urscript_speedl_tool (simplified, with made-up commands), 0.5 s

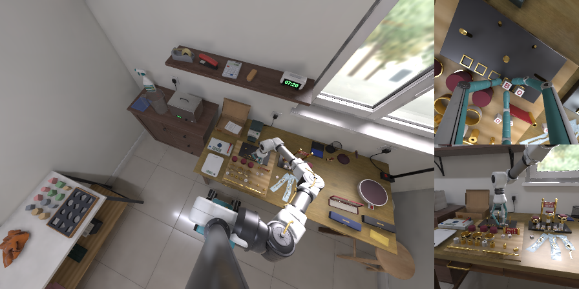R 349 1212 423, 3 100 0, 93 -2 -37, 27, tips 0 -20 200, 17 10 199, -18 10 199. Base. Camera 1257, 0 91 42, 100 0 0

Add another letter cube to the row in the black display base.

speedl(in_tool([-0.044, 0.109, -0.072, 0.02, -0.01, 0.73]), a=5)
rq_move(211)
set_thumb([0.000, -0.003, 0.000])
set_index([0.002, 0.001, 0.000])
set_middle([0.000, 0.000, 0.000])
set_base([0.000, 0.000, 0.000])
